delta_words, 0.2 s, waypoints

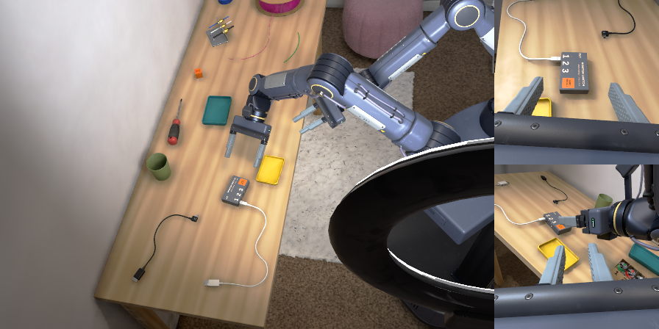R -2 1221 938, -89 34 -31, -42 -36 83, 30. L -184 1289 879, -36 58 -73, -89 1 45, 87. Camera 1374, -11 83 55, 99 13 0

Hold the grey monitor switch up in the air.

R left 7 down 1 near 6 tipaway 0 L down 13 near 3 tipaway 1 ccw 3
